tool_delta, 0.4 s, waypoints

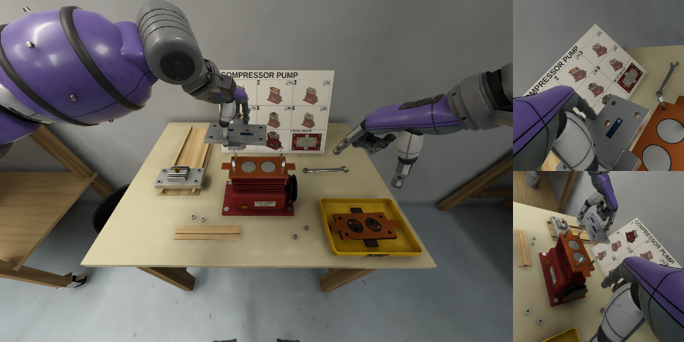R 204 230 225, 0 100 0, -67 0 74, 68, tips 15 -10 124, 15 104 124, 6 43 74, -10 41 66. L -50 250 360, 0 100 2, -46 1 -89, 52, tips 15 -2 125, 15 -94 126, 6 -45 62, -10 -43 56. Base. Head 0 48. Camera 478, 0 74 67, 100 0 0

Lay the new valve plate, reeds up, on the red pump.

R500500500t500500500i500499500m500501499r500500500 L569516509499501501485t502468498i501530499m500500500r500500500
